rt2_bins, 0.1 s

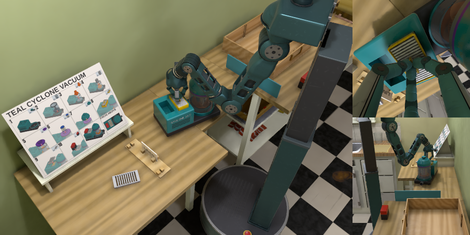R 432 67 1014, -2 -2 -100, -100 7 2, 1, tips 0 -7 152, 10 6 152, -6 3 152. Base. Camera -47 1025 2096, 30 -59 -75, -89 -45 0

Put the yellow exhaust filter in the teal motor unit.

0 128 128 128 127 126 128 254 128 128 128 128 128 128 128 128 128 128 128 128
